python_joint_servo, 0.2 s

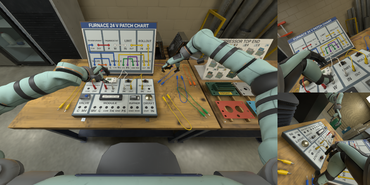R joints 72 56 -56 77 140 -87 -34, 540 -178 194, 0 0 -100, 0 100 0, 36, tips 13 6 94, 13 72 95, 5 37 63. L joints 49 70 -42 131 63 -76 105, 478 175 207, 18 -36 -92, -98 -6 -17, 37, tips 13 -15 104, 20 -64 105, 5 -64 105. Torso joints 273. Base. Head 0 49. Camera 117 7 571, 58 0 -81, 0 -100 1
right.servo_j([1.264, 0.982, -0.982, 1.349, 2.438, -1.526, -0.587])
right.gripper.move(0.036)
right.move_thumb(0.013, 0.006, 0.094)
right.move_index(0.013, 0.072, 0.095)
right.move_middle(0.005, 0.037, 0.063)
left.servo_j([0.862, 1.220, -0.740, 2.284, 1.095, -1.328, 1.830])
left.gripper.move(0.037)
left.move_thumb(0.013, -0.015, 0.104)
left.move_index(0.020, -0.064, 0.105)
left.move_middle(0.005, -0.064, 0.105)
torso.move(0.273)
base.move(0.000, 0.000, 0.000)
head.move(0.000, 0.851)

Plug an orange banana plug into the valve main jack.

right.servo_j([1.265, 0.981, -0.983, 1.350, 2.437, -1.525, -0.585])
right.gripper.move(0.035)
right.move_middle(0.005, 0.036, 0.063)
left.servo_j([0.860, 1.223, -0.738, 2.284, 1.094, -1.324, 1.828])
left.move_thumb(0.013, -0.014, 0.104)
left.move_index(0.020, -0.063, 0.105)
left.move_middle(0.006, -0.064, 0.105)
base.move(0.013, -0.048, -0.002)
head.move(0.001, 0.849)
